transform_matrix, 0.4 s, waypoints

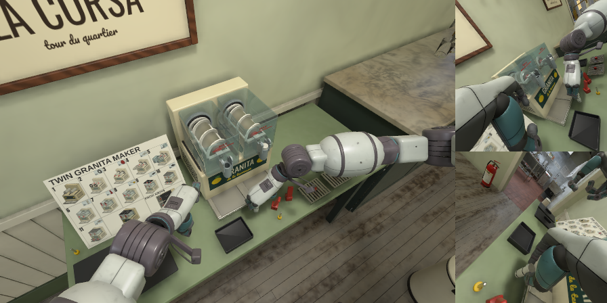R 510 9 71, 21 0 -98, 0 100 0, 7, tips 21 38 153, 24 77 155, 8 54 85. L 509 252 254, 18 -17 -97, -74 63 -25, 28, tips 24 -24 133, 25 -92 135, 8 -54 92. Base. Camera 189 301 869, 58 -31 -75, -50 -87 -2
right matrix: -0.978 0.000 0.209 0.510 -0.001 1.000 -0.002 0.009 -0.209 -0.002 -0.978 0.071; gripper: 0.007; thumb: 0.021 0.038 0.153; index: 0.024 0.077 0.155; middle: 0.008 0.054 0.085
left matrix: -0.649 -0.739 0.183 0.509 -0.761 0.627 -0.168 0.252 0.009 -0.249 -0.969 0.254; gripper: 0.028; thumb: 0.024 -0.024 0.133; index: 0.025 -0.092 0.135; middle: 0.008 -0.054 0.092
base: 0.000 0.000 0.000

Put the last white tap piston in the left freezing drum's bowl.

right matrix: -0.978 0.000 0.209 0.510 -0.001 1.000 -0.003 0.009 -0.209 -0.003 -0.978 0.102; gripper: 0.000; thumb: 0.023 0.057 0.147; index: 0.027 0.058 0.148; middle: 0.008 0.054 0.080
left matrix: -0.649 -0.739 0.184 0.509 -0.761 0.627 -0.168 0.252 0.009 -0.249 -0.969 0.255; gripper: 0.029; index: 0.025 -0.092 0.134
